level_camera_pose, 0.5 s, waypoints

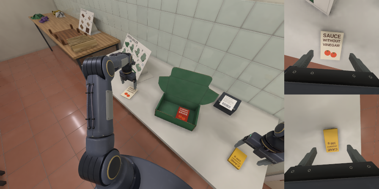R 506 593 153, 0 100 0, 61 0 -79, 88. L -101 594 635, 1 100 1, 84 0 -54, 105. Base. Camera 684, 0 74 67, 100 0 0
R627648288500600500561500421088 L475648409501600501584500446105 B500500500

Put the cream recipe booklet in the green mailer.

R627667288500600499562499421088
